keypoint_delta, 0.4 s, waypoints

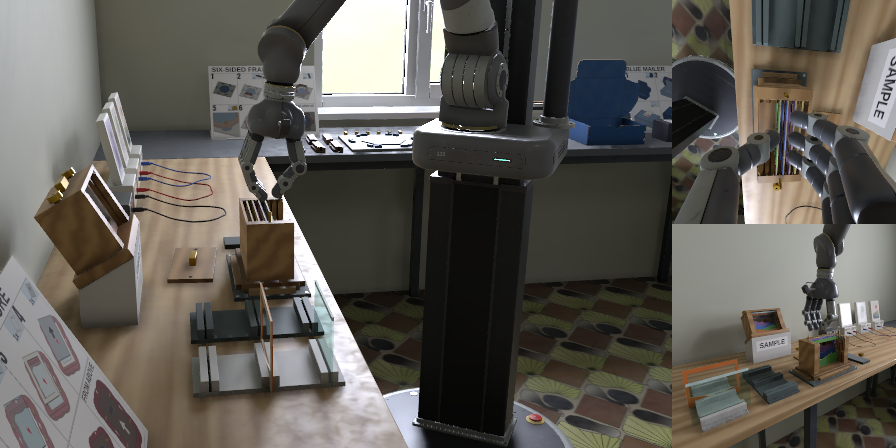R -125 395 1537, -10 99 -2, -98 -11 -19, 10, tips 0 -17 176, 30 16 178, 0 16 178, -30 16 178. Base. Camera 596, 0 29 96, 100 -2 0

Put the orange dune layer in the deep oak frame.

R509499355528504507474498496t500486500i500513500m500513500r500513500 B500500500
